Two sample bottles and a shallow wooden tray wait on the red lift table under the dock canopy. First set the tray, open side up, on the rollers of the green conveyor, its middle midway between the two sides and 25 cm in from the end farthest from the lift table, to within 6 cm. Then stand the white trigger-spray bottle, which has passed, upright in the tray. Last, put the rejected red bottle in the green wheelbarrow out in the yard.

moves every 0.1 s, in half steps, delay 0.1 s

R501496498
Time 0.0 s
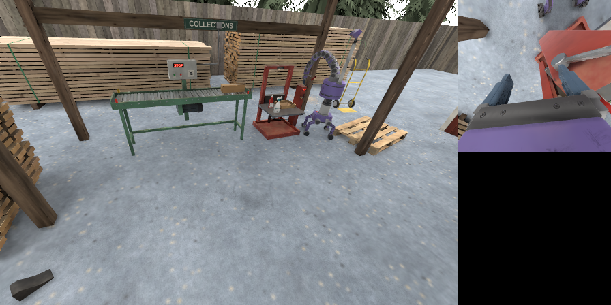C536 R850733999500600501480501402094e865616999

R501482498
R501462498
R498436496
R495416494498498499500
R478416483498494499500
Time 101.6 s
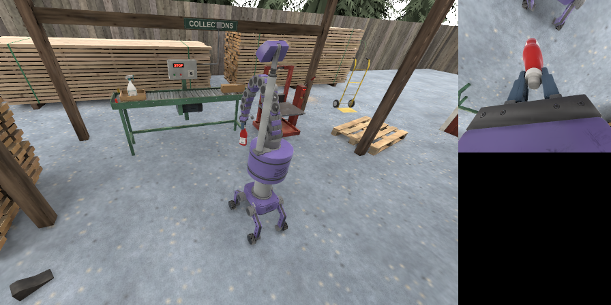C536 R540725667500600500454500411030e554608645

B482517501
B484515501
B486513500
B489511500
B492509500
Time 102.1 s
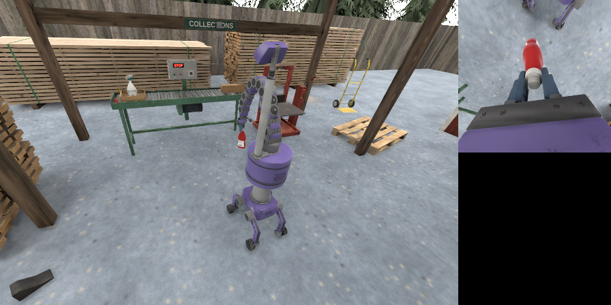C536 R536725654500600499454499411030e550608633

B494506500
B496504500
hold
B500503504
B501508510
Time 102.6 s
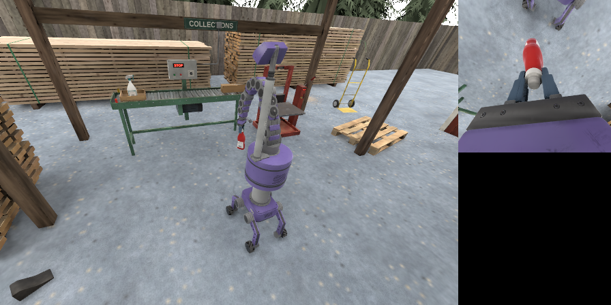C536 R534725650500600500454499411030e548608629

B502515517
B502521523
B503527530
B503532536
B504537542
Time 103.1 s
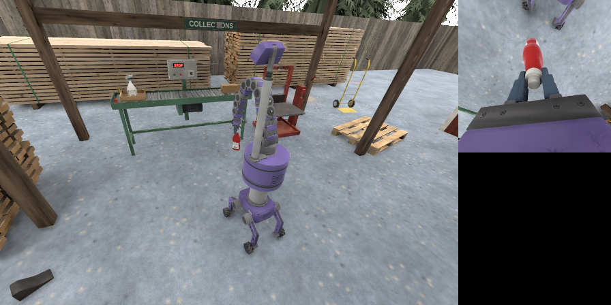C536 R519725644500600499460499408030e533608622

B504542548
B504547554
B504551559
B504555563
B504560568
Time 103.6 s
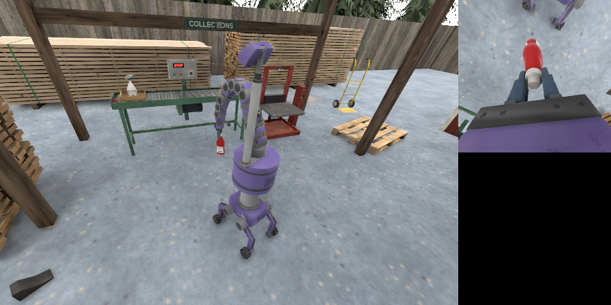C536 R480725620500600499478499402030e497608602

B504563572
B504566576
B504567577
B504570580
B504571581
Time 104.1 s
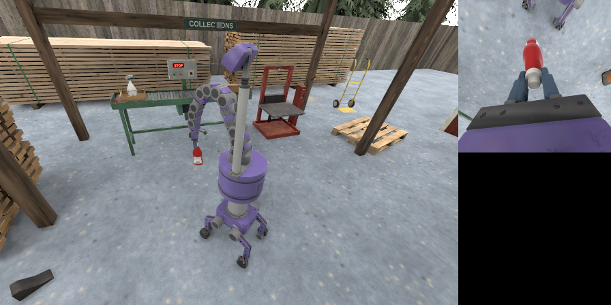C536 R432725574500600499506499400030e454608561

B504573584
B504573584
B505573583
B505572582
B504571581
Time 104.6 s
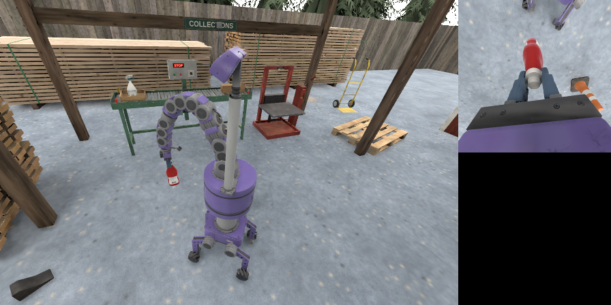C536 R396725507500600499537499407030e421608503

B504570580
R502494497 B504567576
B504565575
B504562571
B504559567
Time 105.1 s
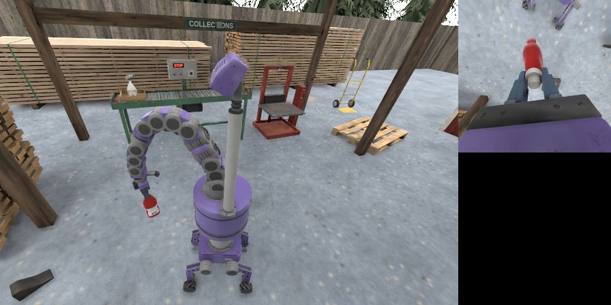C536 R382725437500600500563499422030e408608440

B504555562
B504550558
B504546553
B503541548
B503536541
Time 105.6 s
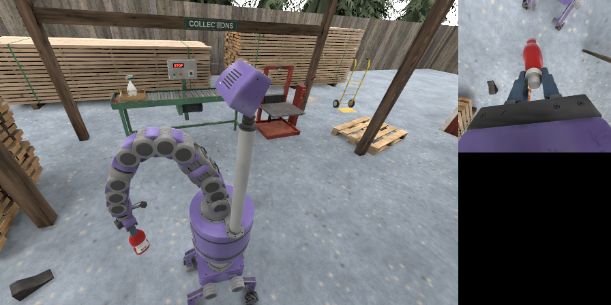C536 R387725381500600500579500439030e410608391

B503531535
B503525529
B502519522
B501513515
B501507508
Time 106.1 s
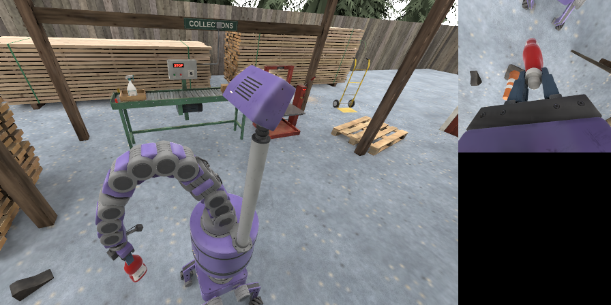C536 R394725353500600500586500449030e417608365

hold
hold
hold
hold
hold
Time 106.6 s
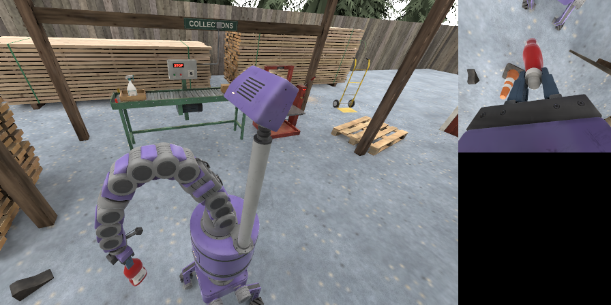C536 R396725349501600500587499451030e418608362

hold
R502494501 B502500502
B506500505
B512500508
B517500511
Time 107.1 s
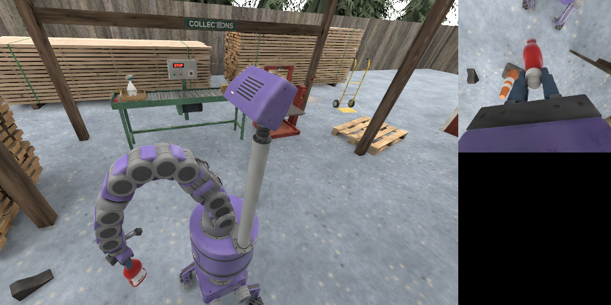C536 R395725348500600500587499451030e417608360

B522500515
B526500519
B531500523
B536501526
B540501529
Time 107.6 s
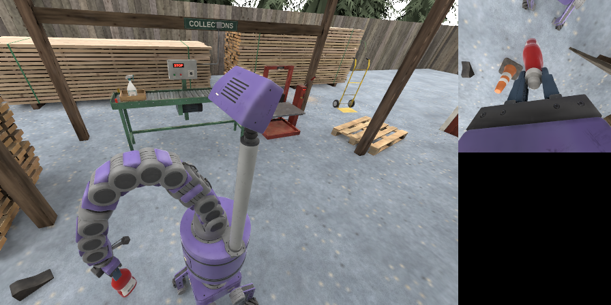C536 R388725338500600500590499456030e408608350

B544502532
B548502534
B552502537
B555502540
B558502542
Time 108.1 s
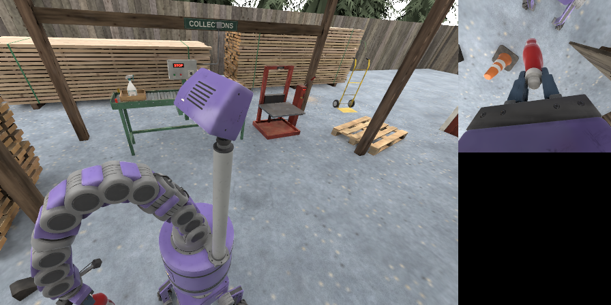C536 R374725314501600500594499467030e392608328

B562503545
B564503546
B566503547
B569503550
B571504551
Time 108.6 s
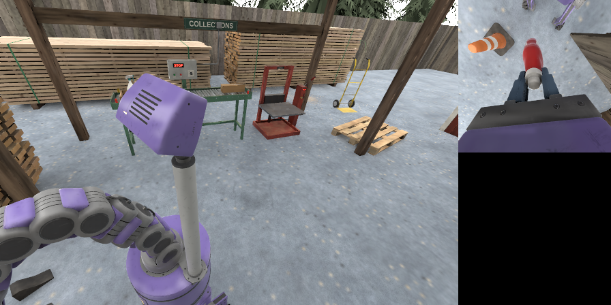C536 R359725275501600500599499485030e375608294

B572504551
B573504552
B574504553
B573503553
B573503553
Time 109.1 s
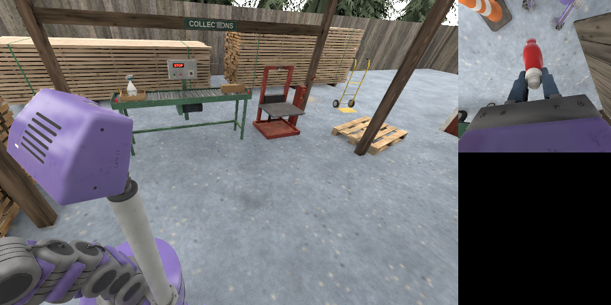C536 R350725230501600500600499505030e362608252

B573504553
B574504553
B572504552
B571504551
B569503550
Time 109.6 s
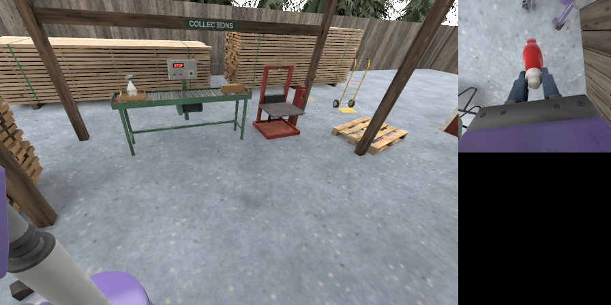C536 R351725183501600500597499525030e359608208

B568503549
B564503547
B562503545
B560503543
B557502540
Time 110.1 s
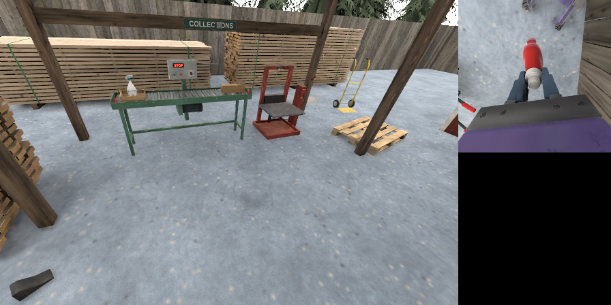C536 R360725142501600500591499543030e363608168

B553502538
B550502536
B546502534
B541501530
B538501527
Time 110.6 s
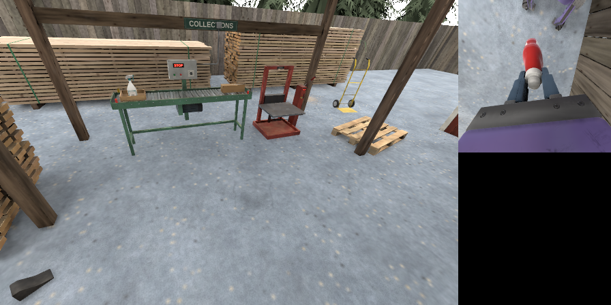C536 R373725112501600500584499555030e372608137

B533501524
B528501520
B524500517
B519500514
B514500510
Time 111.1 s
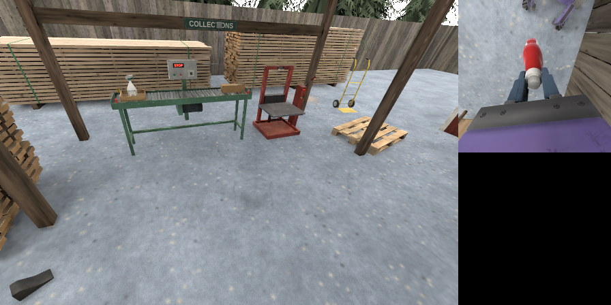C536 R382725094500600500578499562030e379608120

B509500506
hold
B501499501
B502495500
B504491499
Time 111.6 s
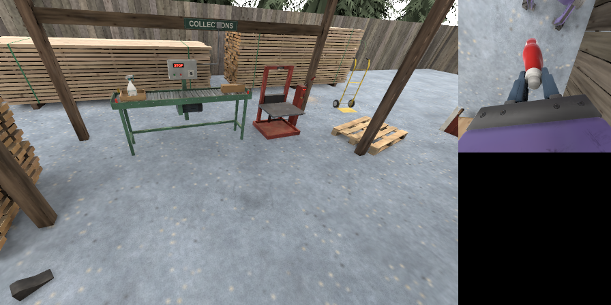C536 R385725090500600500577500564030e381608115

B506486498
B508482498
B510478498
B511475497
B513472497
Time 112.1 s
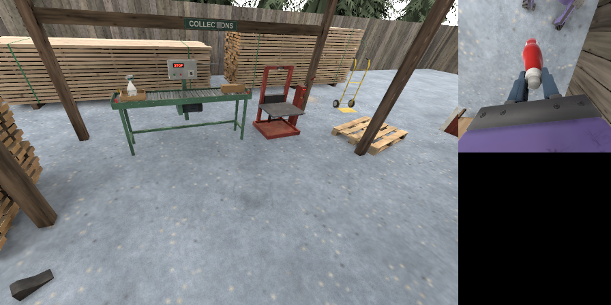C536 R376725086500600500577500563030e372608111

B515468497
B517464496
B518461496
B519457495
B521453495
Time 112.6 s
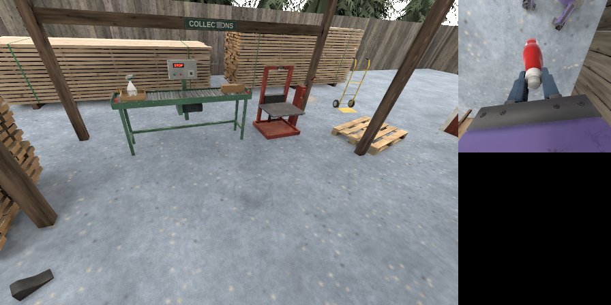C536 R357725077500600500578500562030e352608102

B522451495
B523448495
B524446494
B526443494
B527441494
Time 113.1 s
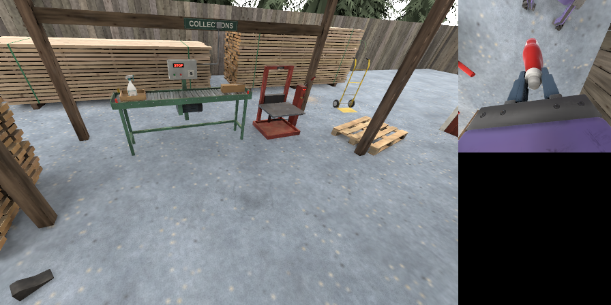C536 R330725066500600500579500561030e323608090

B527439494
B528438493
B529436493
B530435493
B530433493
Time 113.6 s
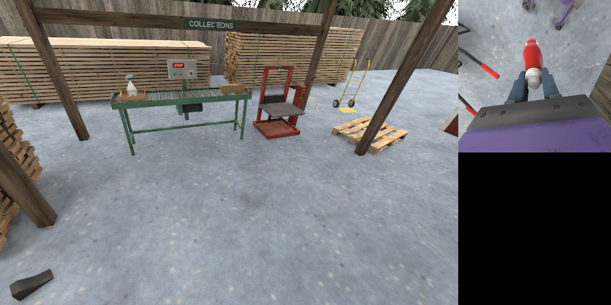C536 R290725049500600500581499559030e287608075

B530432493
B530432493
B531432492
B531432492
B531432493
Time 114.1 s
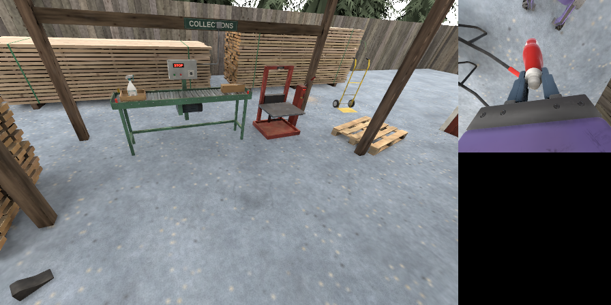C536 R249725034500600500583499556030e247608060

B531432493
B530434493
B529435493
B529436493
B528436493
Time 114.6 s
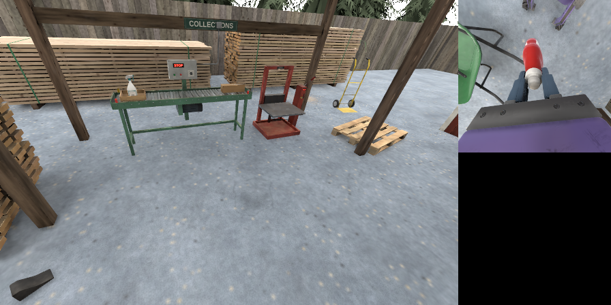C536 R208725020500600500584499554030e207608046

B528438494
B527440494
B526442494
B525445494
B524448494
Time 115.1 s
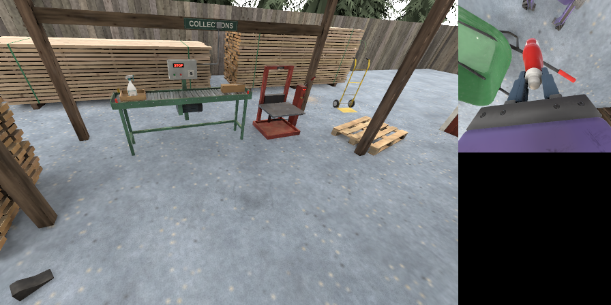C536 R170725008500600500585499552030e170608034

B522450495
B521454495
B520456495
B518459496
B517463496
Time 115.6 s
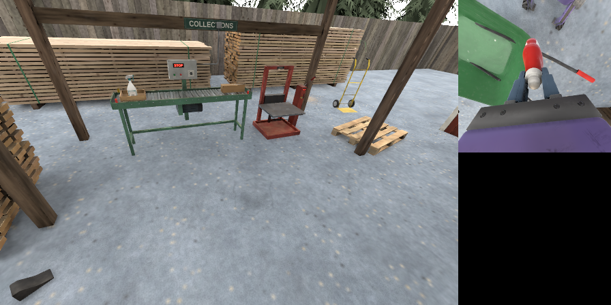C536 R140725000501600500586499550030e141608025

B515467496
B513471497
B512474498
B510478498
B508482498
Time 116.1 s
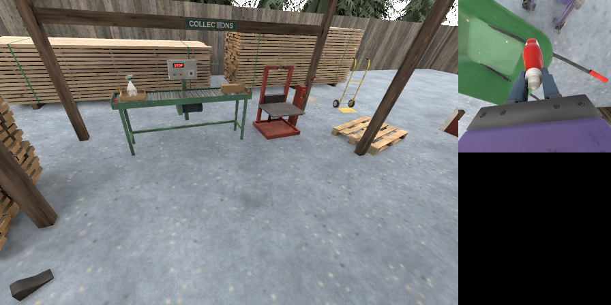C536 R120725000501600500587499549030e121608020

B507486498
B505490499
B503494499
hold
hold
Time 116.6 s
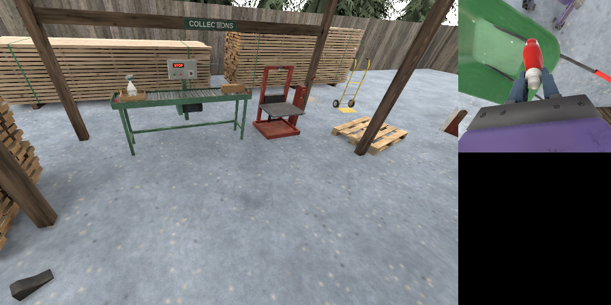C536 R112725000501600500587499549030e113608017

hold
hold
hold
R483508492
R466524481
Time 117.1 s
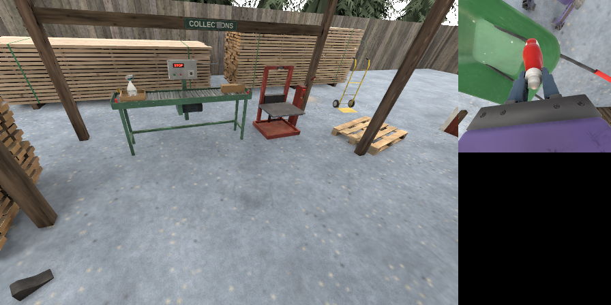C536 R112725000500600500587499549030e113608017

R449538468
R437546464
R430554460
R426554455
R428556459
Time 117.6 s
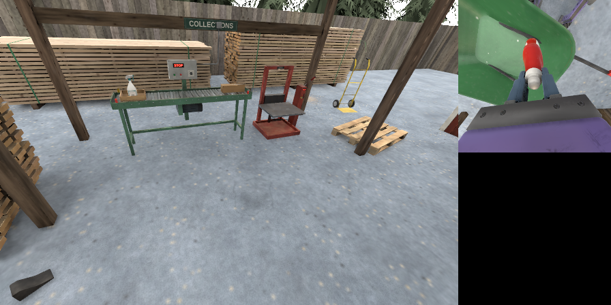C536 R098737000501600500587499549030e101620008

R428556456
R429556457
R429556455
R430558456
R434562461
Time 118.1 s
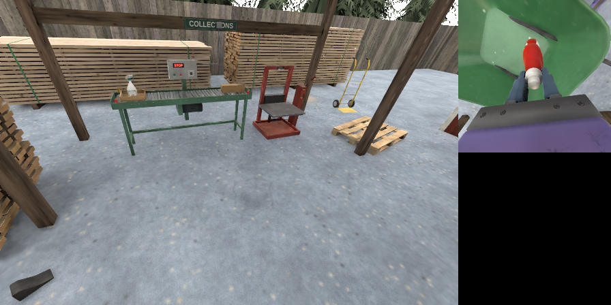C536 R080752000501600501587499549030e086639000

R435564460
R439568458
R450576466
R460584474
R475590486
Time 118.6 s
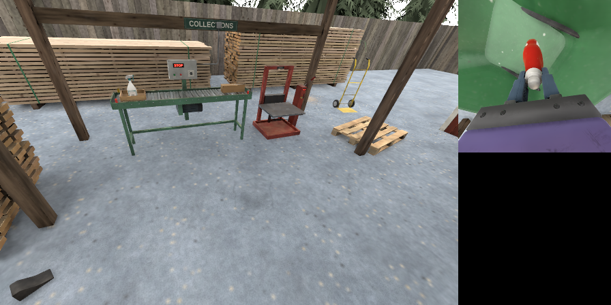C536 R061774000501600501587499549030e078664000

R492592497
R501580498
R506566502
R503550500
R503542502
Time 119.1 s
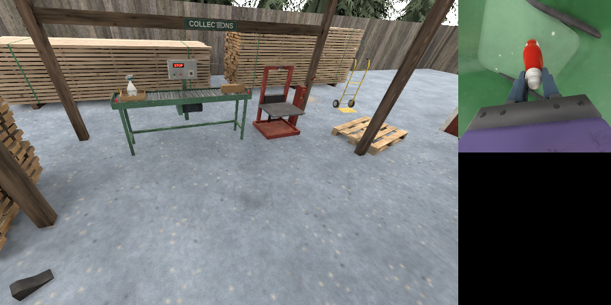C536 R058799000500600500587499549030e077689000

R503536502
R503530502
R502514501
hold
hold
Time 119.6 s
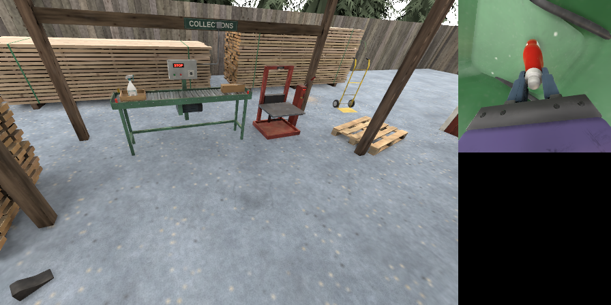C536 R058808000500600501587499549030e078699000

R502510501498500499536
hold
hold
hold
R506508505
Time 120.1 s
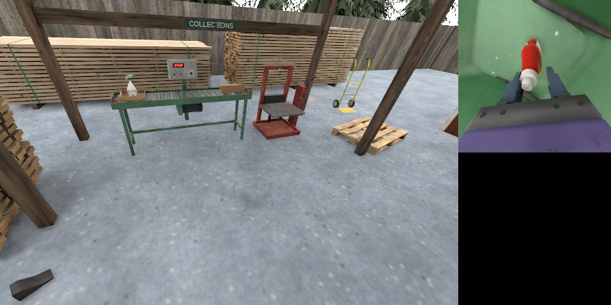C536 R057808000500600500587500549053e078699000

R506508505501500498500
R505504504501500498507
R505486504
R504460505501500496517
R502428504
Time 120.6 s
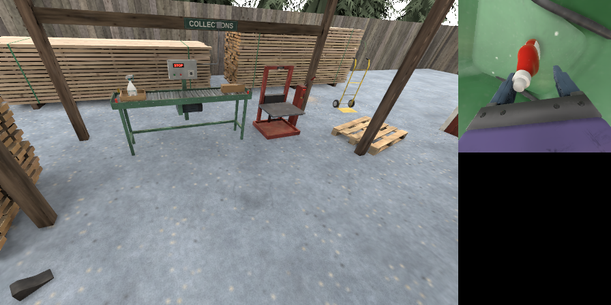C536 R058807000500600500587500549073e078698000

R502408507500500500511
R509400515
R513402525
R519404538
R524408547
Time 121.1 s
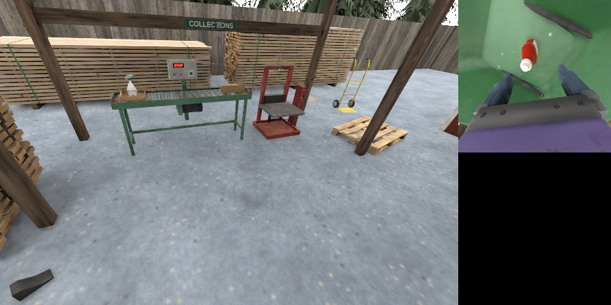C536 R059785000500600499587501549093e077673000

R524416547
R522422543
R519438535
R513458523
R506480512
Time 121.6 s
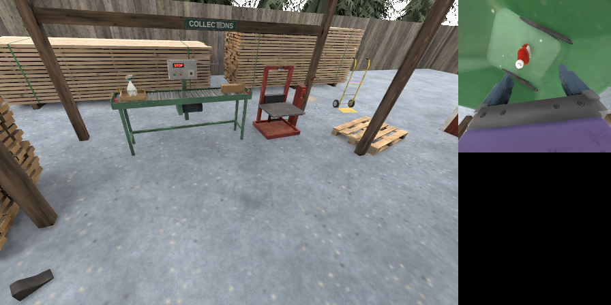C536 R065764000500600499587501549093e076649000

R504492505
hold
hold
hold
hold
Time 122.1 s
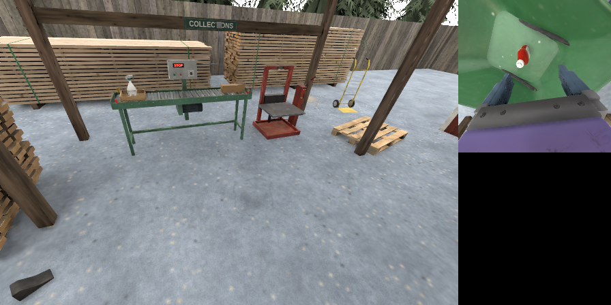C536 R065762000500600500587500549093e076647000

R504496501
hold
hold
hold
hold
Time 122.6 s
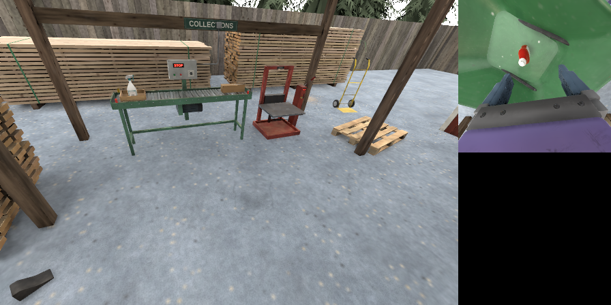C536 R066762000500600500587500549093e076647000

hold
hold
hold
hold
hold
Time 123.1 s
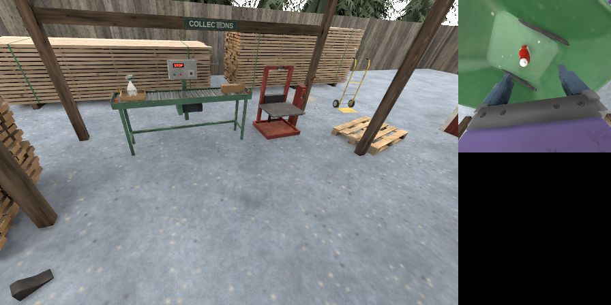C536 R066762000500600500587500549093e076647000

hold
hold
hold
hold
hold
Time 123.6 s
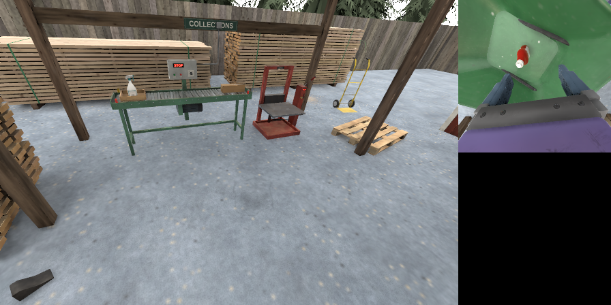C536 R066762000500600500587500549093e076647000

hold
hold
hold
hold
hold
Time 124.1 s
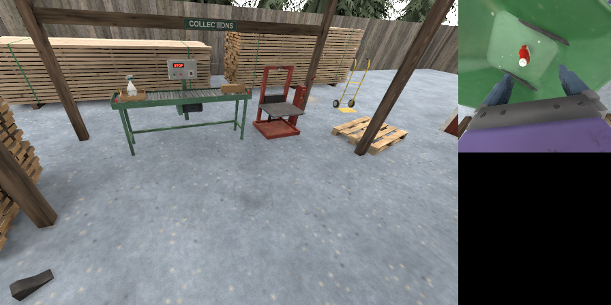C536 R066762000500600500587500549093e076647000

hold
hold
hold
hold
hold
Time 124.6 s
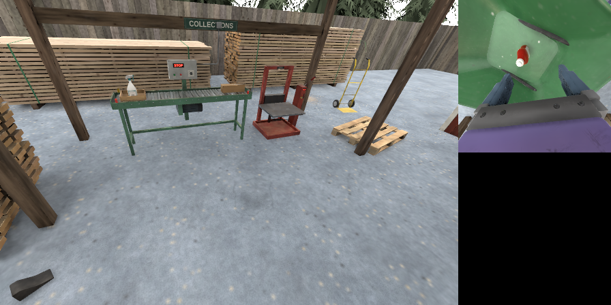C536 R066762000500600500587500549093e076647000

hold
hold
hold
hold
hold
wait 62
done
